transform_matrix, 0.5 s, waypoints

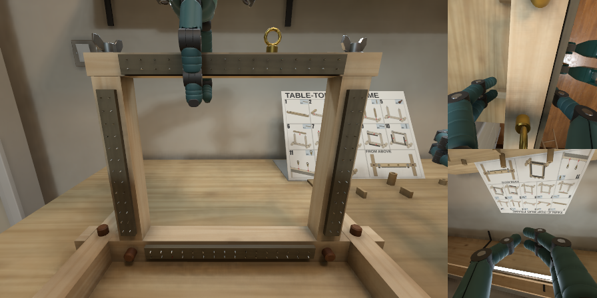R 512 -377 183, 97 -20 14, 20 98 -1, 3, tips 0 -11 146, 12 9 147, -12 10 147. L 471 36 262, 0 -1 -100, -100 -6 0, 83, tips 0 51 146, 12 -50 147, -12 -50 147. Base. Head 0 16. Camera 201 0 261, 96 0 -28, 0 -100 0
right matrix: 0.131 0.201 0.971 0.512 -0.035 0.980 -0.198 -0.377 -0.991 -0.007 0.136 0.183; gripper: 0.003; thumb: 0.000 -0.011 0.146; index: 0.012 0.009 0.147; middle: -0.012 0.010 0.147
left matrix: 0.056 -0.998 0.000 0.471 -0.998 -0.056 -0.008 0.036 0.008 0.001 -1.000 0.262; gripper: 0.083; thumb: 0.000 0.051 0.146; index: 0.012 -0.050 0.147; middle: -0.012 -0.050 0.147
base: 0.000 0.000 0.000
head: 0.000 0.280

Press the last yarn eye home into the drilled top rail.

right matrix: 0.130 0.202 0.971 0.512 -0.034 0.979 -0.199 -0.377 -0.991 -0.007 0.135 0.182; thumb: 0.000 -0.010 0.146; middle: -0.012 0.009 0.147
left matrix: 0.056 -0.998 -0.003 0.471 -0.998 -0.056 -0.006 0.038 0.006 0.003 -1.000 0.257; gripper: 0.084
